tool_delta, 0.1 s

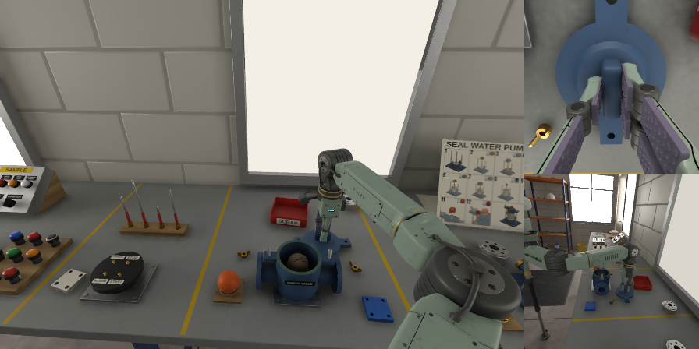R 189 518 563, -1 100 0, 6 0 100, 16. Base. Camera 1367, 0 48 88, 100 0 0

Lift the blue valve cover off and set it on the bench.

R500499506500500500485
